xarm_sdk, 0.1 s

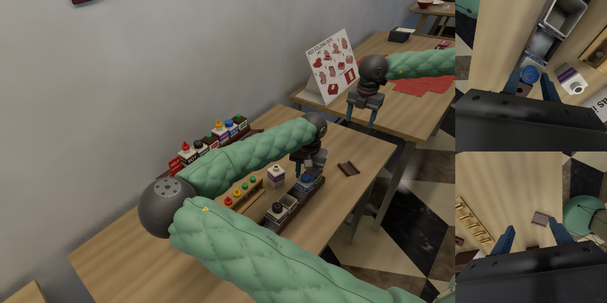R 644 -360 182, 0 0 -100, -98 -18 0, 70. L 634 -59 102, 0 0 -100, 91 42 0, 40. Camera 216 522 807, 64 -42 -64, -60 -79 -9
right.set_servo_cartesian([644.1, -360.3, 182.3, -180.0, 0.1, -79.8])
right.set_gripper_position(543)
left.set_servo_cartesian([634.1, -59.3, 101.7, -180.0, 0.1, 114.9])
left.set_gripper_position(311)

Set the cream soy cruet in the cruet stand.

right.set_servo_cartesian([644.0, -360.4, 182.2, -180.0, 0.1, -79.7])
left.set_servo_cartesian([636.1, -52.3, 123.3, -179.9, 0.0, 115.9])
